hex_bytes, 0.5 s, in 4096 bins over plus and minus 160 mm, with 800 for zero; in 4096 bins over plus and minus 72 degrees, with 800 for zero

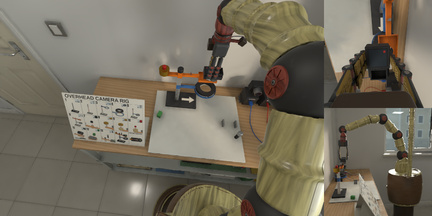R 239 562 548, 5 100 2, 11 -3 99, 55. Camera 1730, 0 86 51, 100 0 0

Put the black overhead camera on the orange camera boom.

8849688E27F87EC800AC7
